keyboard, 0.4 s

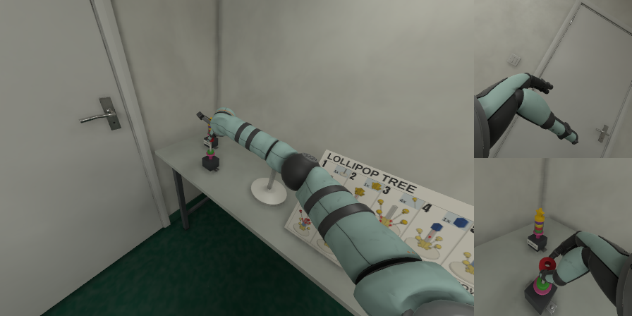R -85 346 630, -51 83 23, 41 -1 91, 14, tips 12 21 104, 12 57 105, 5 38 53. L -505 209 -148, 9 0 100, 91 40 -8, 81, tips 13 10 103, 18 -89 104, 3 -89 105. Base. Head -24 24. Camera 508, 5 58 82, 100 -9 0

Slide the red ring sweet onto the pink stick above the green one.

R> a1 f27 x14
